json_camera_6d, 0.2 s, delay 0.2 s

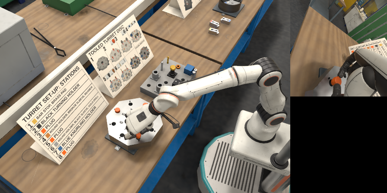R -38 183 1308, -10 46 88, -89 35 -29, 9, tips 25 44 154, 26 86 156, 9 64 89, -15 60 80, -31 59 73. Base. Camera 1223, -1 -62 -78
{"arm": {"position": [-0.038, 0.183, 1.308], "rotation": [0.438, 0.819, -0.372, -0.893, 0.347, -0.286], "gripper": 0.009, "thumb": [0.025, 0.044, 0.154], "index": [0.026, 0.086, 0.156], "middle": [0.009, 0.064, 0.089], "ring": [-0.015, 0.060, 0.080], "little": [-0.031, 0.059, 0.073]}, "base": [0.000, 0.000, 0.000]}

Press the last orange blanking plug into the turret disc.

{"arm": {"position": [-0.038, 0.185, 1.310], "rotation": [0.438, 0.823, -0.361, -0.893, 0.352, -0.281], "gripper": 0.000, "thumb": [0.025, 0.052, 0.151], "index": [0.027, 0.076, 0.152], "middle": [0.009, 0.064, 0.089], "ring": [-0.014, 0.060, 0.080], "little": [-0.030, 0.059, 0.073]}, "base": [0.000, 0.000, 0.000]}
